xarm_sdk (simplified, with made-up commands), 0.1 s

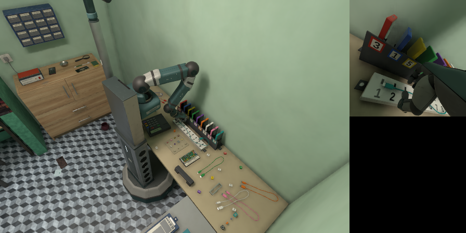R 320 -126 68, 0 0 -100, 88 -48 0, 13, tips 17 28 107, 17 67 108, 7 43 74. Base. Camera -452 -838 1249, 48 49 -73, 73 -69 1
arm.set_servo_cartesian([319.9, -126.0, 68.4, -179.8, 0.0, 61.1])
arm.set_gripper_position(111)
arm.move_thumb(17.3, 27.5, 106.6)
arm.move_index(17.4, 66.7, 107.7)
arm.move_middle(6.6, 43.4, 74.1)
base.move(0.0, 0.0, 0.0)

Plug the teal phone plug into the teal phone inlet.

arm.set_servo_cartesian([324.9, -111.8, 57.3, -179.8, 0.0, 64.1])
arm.set_gripper_position(110)
arm.move_thumb(17.3, 28.0, 106.3)
arm.move_middle(6.6, 43.8, 73.9)
